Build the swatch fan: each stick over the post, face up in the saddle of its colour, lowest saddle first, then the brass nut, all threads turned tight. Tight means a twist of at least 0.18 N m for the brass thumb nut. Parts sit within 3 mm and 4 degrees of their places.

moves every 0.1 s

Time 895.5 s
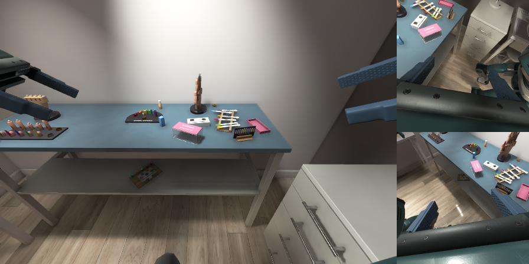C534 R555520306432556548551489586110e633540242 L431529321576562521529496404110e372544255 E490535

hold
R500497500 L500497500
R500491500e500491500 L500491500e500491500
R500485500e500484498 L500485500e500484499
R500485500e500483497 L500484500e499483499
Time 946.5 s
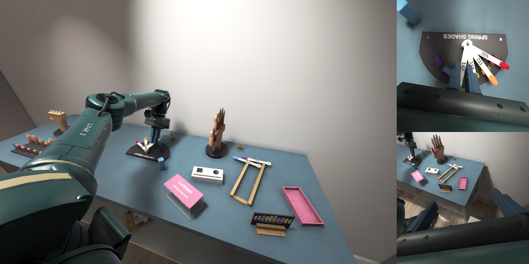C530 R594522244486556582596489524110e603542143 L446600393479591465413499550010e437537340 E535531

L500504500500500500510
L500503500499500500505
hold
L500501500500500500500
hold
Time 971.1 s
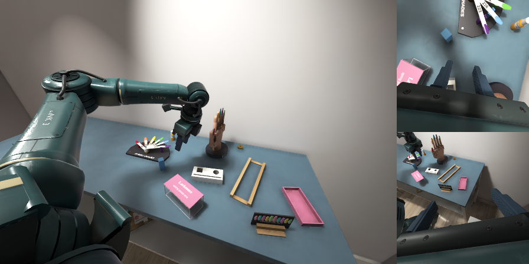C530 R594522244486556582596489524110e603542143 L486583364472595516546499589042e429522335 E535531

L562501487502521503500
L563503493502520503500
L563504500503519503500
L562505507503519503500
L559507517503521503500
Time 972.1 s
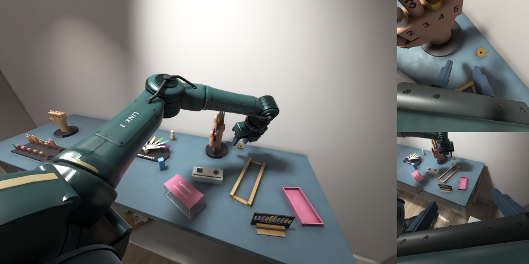C530 R594522244486556582596488524110e603542143 L542590379486589543595501530042e480526337 E535531

L521517540503517500500
L513521528502512500500
L506518516502506499500
L500512507
L499505502
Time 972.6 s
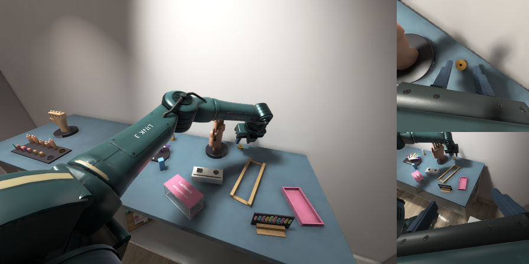C530 R594522244486556582596489524110e603542143 L551599394496588548600500508042e486535336 E535531

hold
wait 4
L499500501
hold
hold
hold
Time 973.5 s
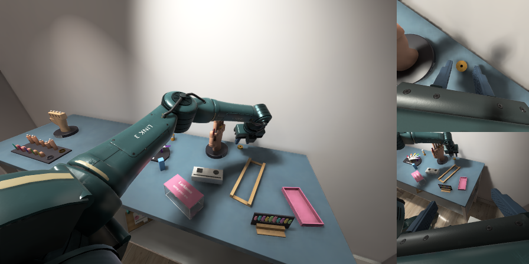C530 R594522244486556582596489524110e603542143 L550600394496587549600500508042e486535336 E535531

L500502501
L500505502
L500510503
L499513503
L499513502
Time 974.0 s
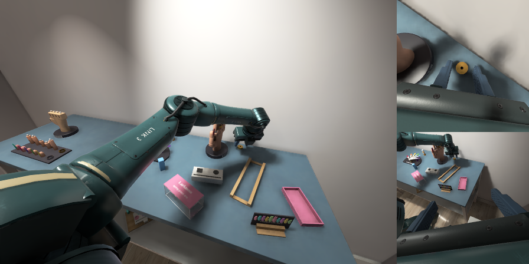C530 R594522244486556582596489524110e603542143 L550604395496587548600500508042e487537336 E535531

L499511502500500500493
L500508501
L500505500
hold
hold
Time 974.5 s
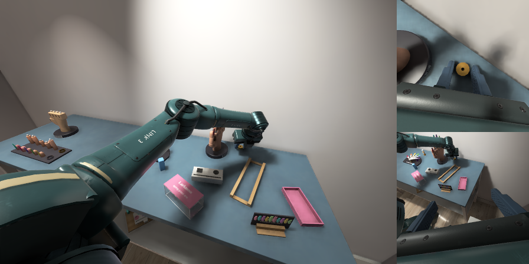C530 R594522244486556582596489524110e603542143 L550607396496587549600500508035e487539336 E535531

L500500500500500500465
hold
hold
hold
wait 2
L500495500
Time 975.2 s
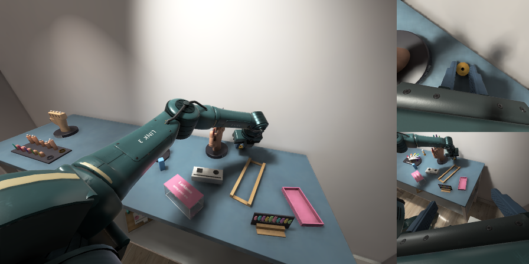C530 R594522244486556582596489524110e603542143 L550607396496587548600500508025e487539336 E535531

L500488499
L498476497
L494468491500498500500
L484468474500493500500
L474473457500488500500
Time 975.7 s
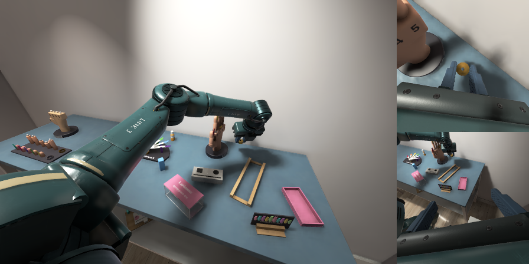C530 R594522244486556582596489524110e603542143 L545593388494587549599499514025e481530337 E535531

L466477448499486501500e468470503
L462479446499484501500e470472500
L453483452499481500500e467477500
L444487461499478500500
L435493475499475500500
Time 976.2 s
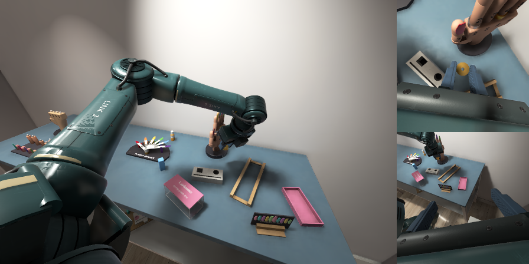C530 R594522244486556582596489524110e603542143 L521583363479587543589499546025e462517338 E535531

L431498488499474501500
L430503500499475501500
L430506507499475500500
L431508513500475500500e451510493
L433509516500475501500e456511491
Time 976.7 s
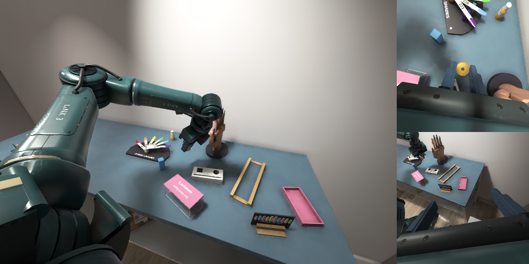C530 R594522244486556582596489524110e603542143 L484585366462588529559499581025e435520336 E535531

L435508518500474501500e460513490
L437507519500473500500e464514489
L439505520500471500500e470513489
L443503520500468500500e479511492
L449501521500464500500e490506496
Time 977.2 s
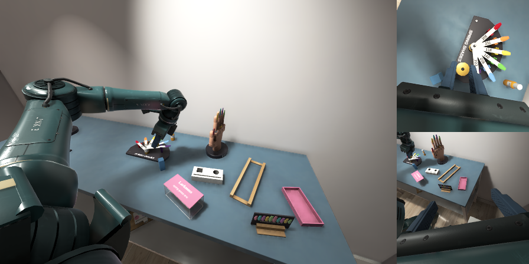C530 R594522244486556582596489524110e603542143 L451588376453588503507500600025e418527331 E535531

L457500521500462501500e501503501
L470504517501469501500
L482511512501479501500
L491512506500489500500
L498509503500496500500
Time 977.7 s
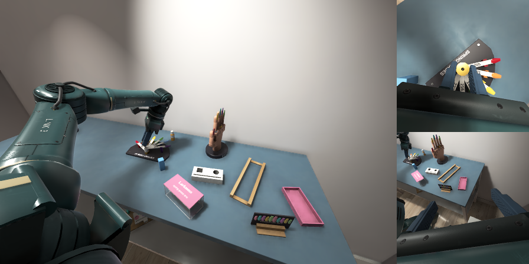C530 R594522244486556582596489524110e603542143 L439592382455588483465500594025e419529332 E535531

L501504501
hold
hold
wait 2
L500500499
hold
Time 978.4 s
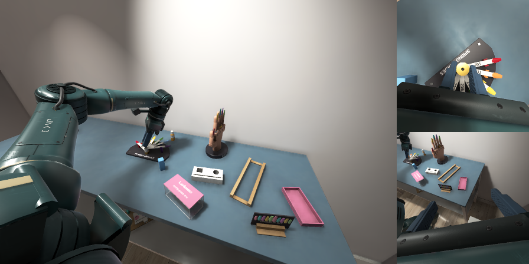C530 R594522244486556582596489524110e603542143 L439593382455588484465499594025e420529332 E535531

hold
hold
L500502500
L500503500
L500503500
L500503500
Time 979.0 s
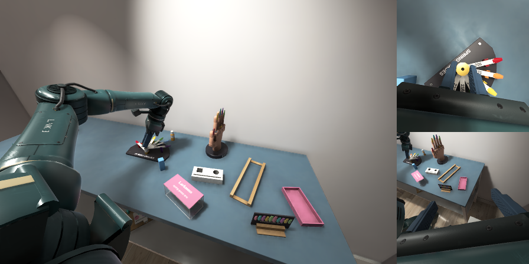C530 R594522244486556582596489524110e603542143 L439594382455588484465499594025e420530332 E535531

L500504500
L500504500
L500504500
L500504500
L500503500
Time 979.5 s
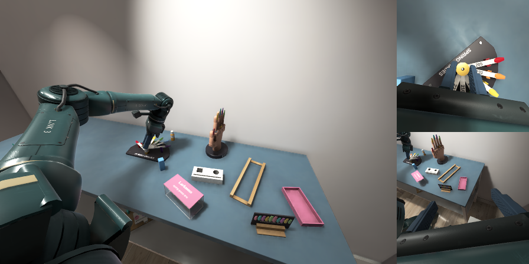C530 R594522244486556582596489524110e603542143 L439596382454588484465499594025e420530333 E535531

hold
hold
L500502500500507500500
L500501500500514500500
L500502500500522500500
L500502501500529500500e483506491
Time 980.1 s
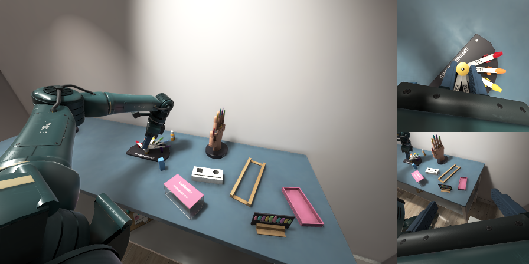C530 R594522244486556582596489524110e603542143 L439596383452587493484499599025e417530331 E535531

L500502501500533500500
L501502501500535500500
L501502501500535500500
L501502501500532500500
L501502500500526500500
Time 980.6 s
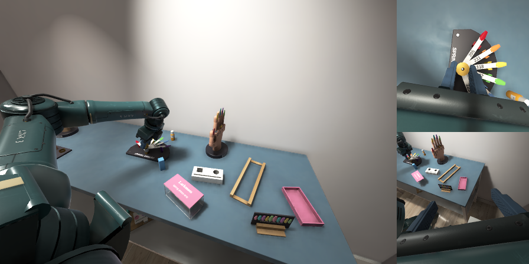C530 R594521244486556582596489524110e603542143 L439596383456587521543499590025e406535324 E535531

L501502500500519500511
L501501500500510500500
hold
L500499500499495498500
L500500499497487495500
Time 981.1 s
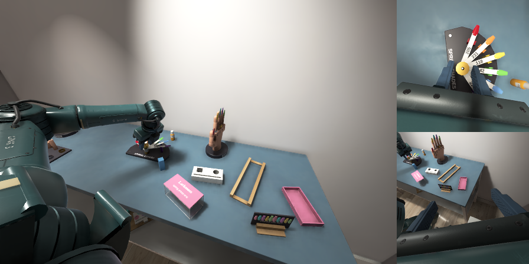C530 R594521244486556582596489524110e603542143 L439596383461588527556499583036e403536321 E535531

L500500499496476491500
L500501499495466488500
L500501499496457483500
L501501499498451481500
L501501499502451481500
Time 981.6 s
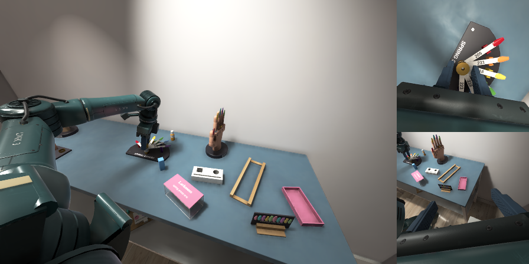C530 R594521244486556582596489524110e603542143 L439596383477597499492499600036e406536324 E535531

L502501499505455483500
L501501500506464486500
L501500500505473490500
L501500500503485495500
hold
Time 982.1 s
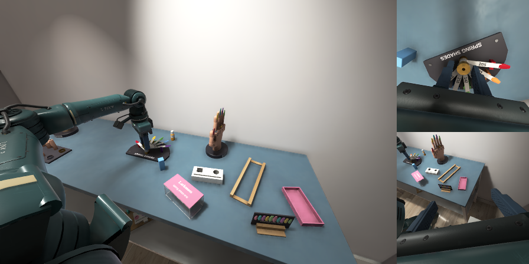C530 R594521244486556582596489524110e603542143 L440596382500600501437499578036e400539319 E535531

hold
hold
hold
L499501500
hold
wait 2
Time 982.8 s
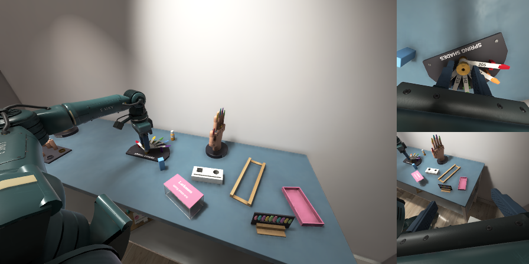C530 R594521244486556582596489524110e603542143 L440597383500600501437499578036e400539318 E535531

L500500500500507500464
L499500500499516500500
L499501500499532500500
L500501500500547500500
L500501500500554500500
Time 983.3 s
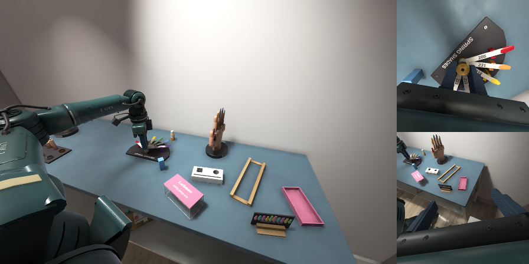C530 R594522244486556582596489524110e603542143 L439597383500600500477500597025e400540319 E535531

L500501500500556500500
L500501500500556500500
L500501500500556500500e501498500
L500501500500556500500
L500501500500556501500
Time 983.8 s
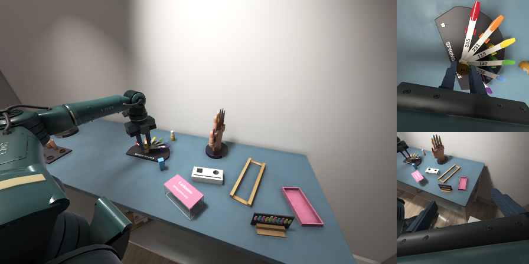C530 R594522244486556582596488524110e603542143 L439597383500600500572500570025e400540319 E535531

L500501499500556501500
L500501499500556500500
L500501499500556500500
L500501499500556500500
Re501500500 L500501499500556500500e500497499
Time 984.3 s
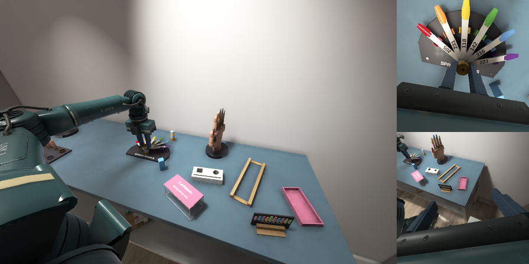C530 R594522244486556582596489524110e603542143 L439597383500600500596500474025e400540319 E535531

L500501499500556501500
L500501499500556501500
L499501499501556500500
L499501499501556500500
L499501499501556501500
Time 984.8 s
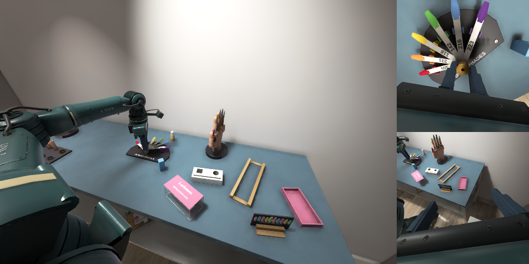C530 R594523244486556582596489524110e603543143 L439598383500600500516500401025e400540318 E535531

L499501500501556501500
L499501500501556501500
L499501500501556501500
L499501500500556500500
L499501500500556500500
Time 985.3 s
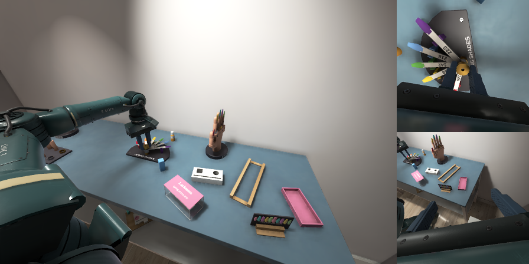C530 R594523244486556582596489524110e603543143 L439598383500600500423500436025e400541319 E535531

L499501500501556500500
L499501500500556500500
L499501500500554500500
L500501500500546500500
L500501500500534500500
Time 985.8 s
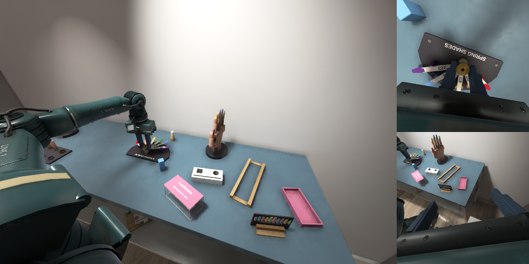C530 R594523244486556582596489524110e603543143 L439598383500600500403500524025e400541319 E535531

L500501500500519500500
hold
hold
L500501500500487500510
L500501500500473500508
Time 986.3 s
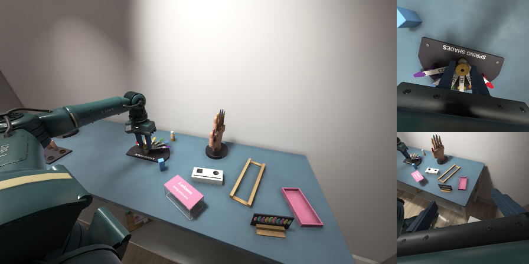C530 R594523244486556582596489524110e603543143 L439599382500600500402500522034e400541318 E535531

L500500501501460500500
L500500501500450500500
L500500500500446500500
L501500500500445499500
L500499500500445499500
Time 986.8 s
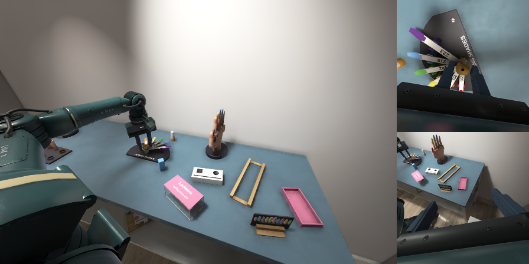C530 R594523244486556582596489524110e603543143 L439599383500600500424500435033e400542318 E535531

L500500500500445500500
L500500500500445500500
L501500500500445500500
L500500500500445500500
L500500500500445500500
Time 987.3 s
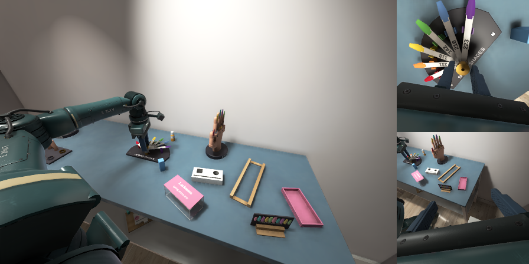C530 R594523244486556582596489524110e603543143 L439598383500600500516500401033e400542319 E535531

L500500500500445500500
L500500500501445500500
L500500500501445500500e499497499
Re500500500 L500500500500445499500
L500500500500445499500
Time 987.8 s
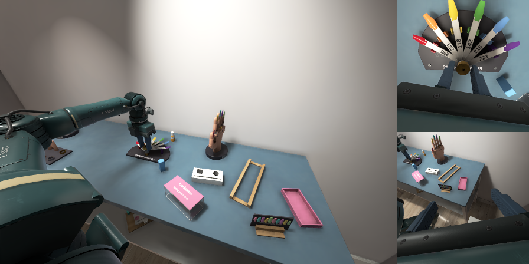C530 R594523244486556582596489524110e603543143 L439599383500600501593500462033e400542319 E535531

L500500500500445500500
L500499500500445500500
L500500500500445500500
L500500500500445500500
L500500500500445500500
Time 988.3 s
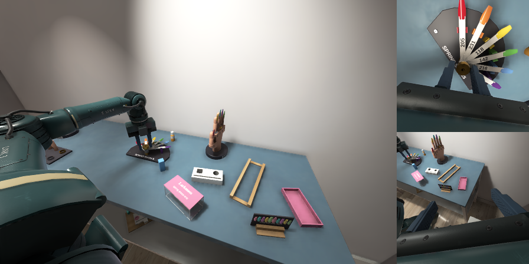C530 R594523244486556582596489524110e603543143 L439598383500600500581500559033e400543319 E535531

L500500500500445500500
L500500500500445500500
L500500500500445499500
L500500499500445499500
L500500499500445500500
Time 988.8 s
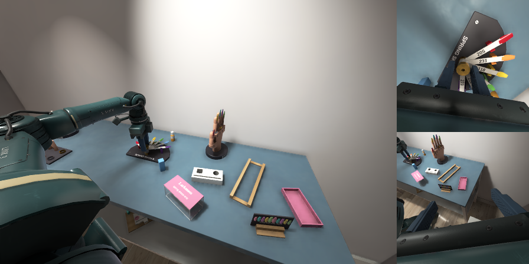C530 R594523244486556582596489524110e603543143 L439599382500600500491500600033e400543318 E535531

L500500500500447500500
L500500500500455500500
L500500500500467500467
L500500500500488500500
L500500500500510500500
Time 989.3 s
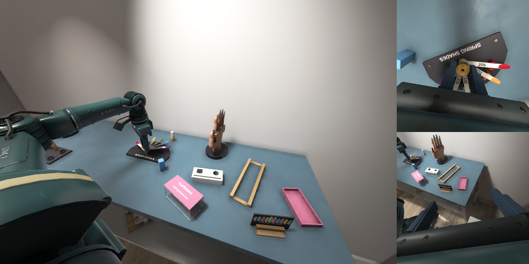C530 R594523244486556582596489524110e603543143 L439599382500600501439499579026e400543318 E535531

L500500500500532500500
L500500500500548500500
L500500500500555500500
L500500500500556500500
L500500499500556501500
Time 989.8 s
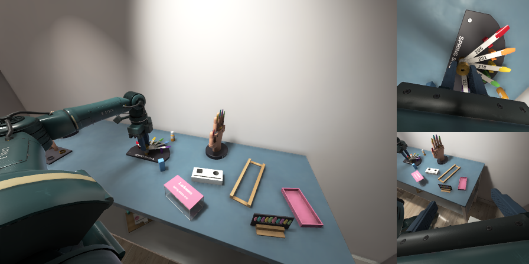C530 R594523244486556582596489524110e603543143 L439599383500600500527500596025e400543318 E535531

L500500499500556501500
L500500499500556501500
L500500499500556501500
L500500499500556501500
L500500499500556501500
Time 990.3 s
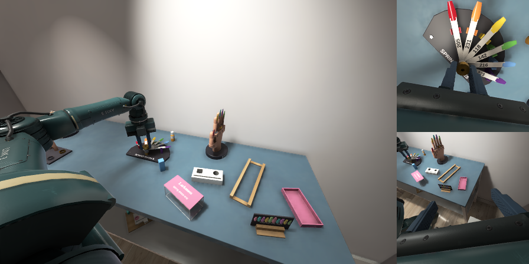C530 R594523244486556582596489524110e603543143 L439599383500600501593500536025e400544318 E535531

L500500499500556501500
L500500499500557501500
L500500499500556501500
L499500499500556501500
L499500499501556501500
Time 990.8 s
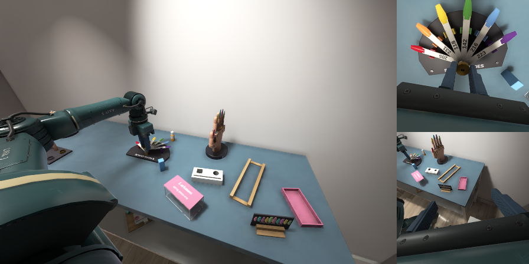C530 R594523244486556582596489524110e603543143 L440599383501600500571500430025e400544318 E535531

L499500499501556501500
L499500499501556501500
L499500499501556501500
L499500499501556501500
L499500500501556501500
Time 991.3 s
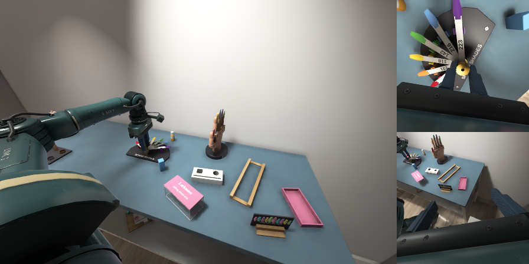C530 R594523244486556582596489524110e603543143 L440599382500600500486500401025e400544319 E535531

L499500500501556501500
L499500500501556500500
L499500500501556500500
L499500500501556500500
L499500500501556500500
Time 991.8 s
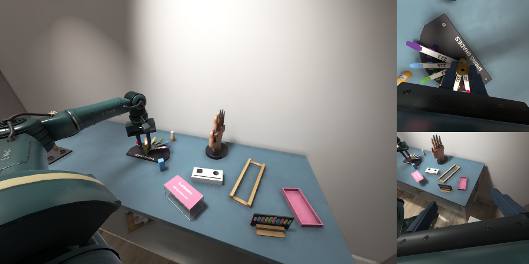C530 R594523244486556582596489524110e603543143 L439599382500600500404500472025e400545319 E535531

L499500500501554500500
L500500500501546500500
L500500500500535500500
L500500500500519500500
hold
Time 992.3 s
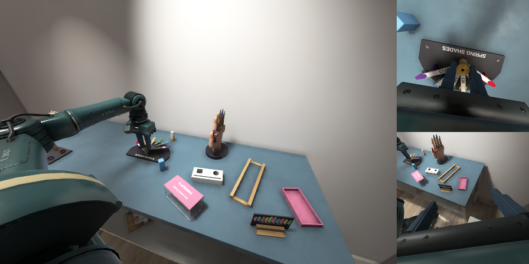C530 R594523244486556582596489524110e603543143 L439599382500600500406500534025e400545318 E535531

L500500500500501500500
hold
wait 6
L500499500500487500510
L501499500500473500508
L500500500500460500500
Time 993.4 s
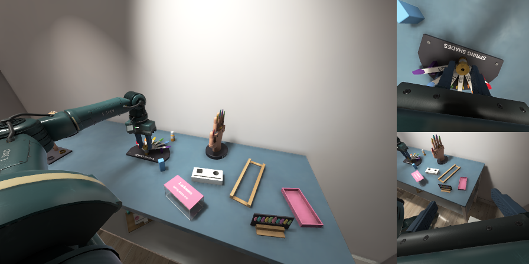C530 R594523244486556582596489524110e603543143 L440598382500600500401500515033e400545319 E535531

L500501500500451499500
L500500500500446499500
L500499500500445500500
L500500500500445500500
L500501500500445500500
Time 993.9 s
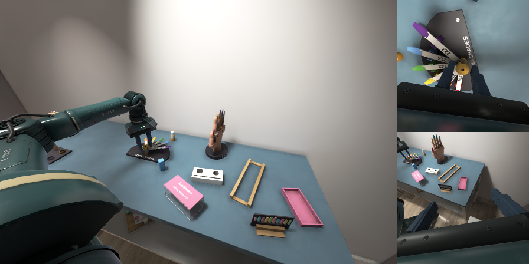C530 R594523244486556582596489524110e603543143 L440599382500600500432500427033e400545318 E535531

L500500500500445500500
L500499500500445500500
L500500500500445500500
L500501500500445500500
L500500500501445500500
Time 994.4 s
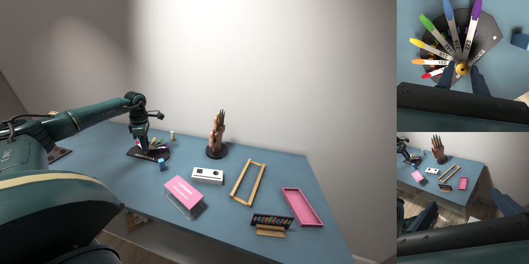C530 R594523244486556582596489524110e603543143 L440599382500600500526500404033e400545319 E535531

L500499500501445500500
L500500500500445499500
L500501500500445499500
L500500500500445500500
L500499500500445500500
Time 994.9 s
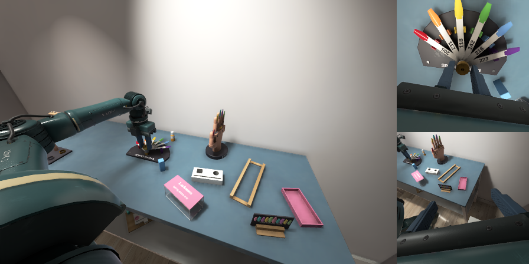C530 R594523244486556582596489524110e603543143 L440599382499600501596501472033e400546318 E535531

L500500500500445500500
L500500500500445500500
L500500500500445500500e499497500
L500500500500445499500
L500500500500445499500
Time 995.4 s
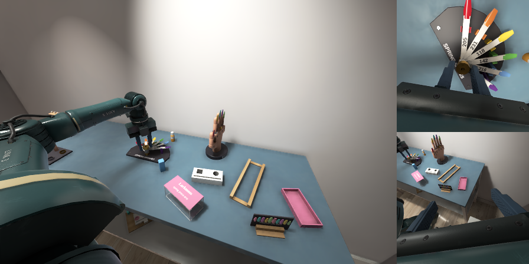C530 R594523244486556582596489524110e602543143 L440599382499600500581500559033e400545319 E535531

L499501500500445500500
L500500500500445500500
L500500500500445500500
L500500500500445500500
L500500500500447500500
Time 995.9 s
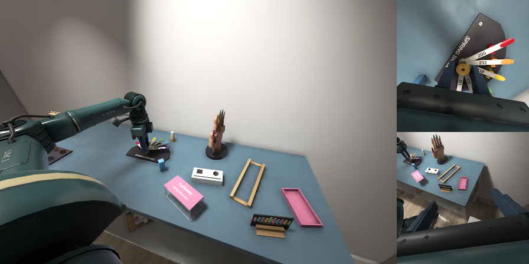C530 R594523244486556582596489524110e603543143 L439599383500600500481500598033e400546319 E535531

L500500500500455500500
L500500500500468500467
L500500500500488500500
L500500500500509500500
L500500500500532500500
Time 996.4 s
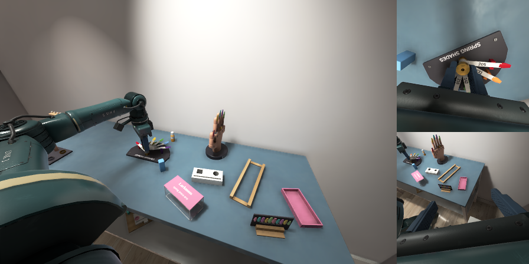C530 R594523244486556582596489524110e603543143 L439599383499600500444499583025e400546319 E535531

L500500500500548500500
L500500499500554500500
L500500499500556500500
L500500499500556500500
L500500499500556501500
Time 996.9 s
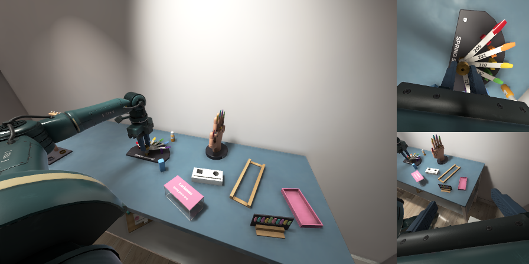C530 R594523244486556582596489524110e603543143 L439599383500600500537500593025e400546318 E535531

L500500499500556501500
L500500499500556501500
L500500499500556501500
L500500499500556501500
L500500499500556501500
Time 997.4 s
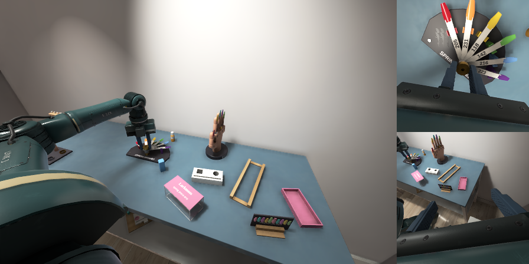C530 R594523244486556582596489524110e603543143 L439599383500600501599500516025e400546318 E535531

L500500499500556501500e499497501
L500500499500557501500
L500500499500556501500
L500500499501556501500
L500500499501556501500
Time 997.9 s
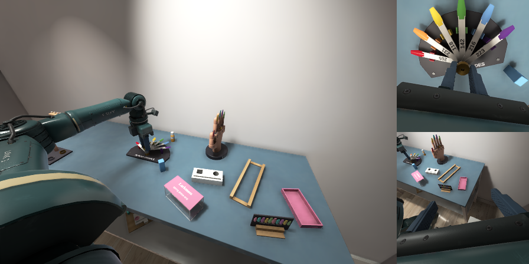C530 R594524244486556582596489524110e602543142 L440599383501600500563500423025e400546318 E535531

L500500499501556501500
L500500499501556501500
L500500499501556501500
L500500499501557501500
L500500500501557501500
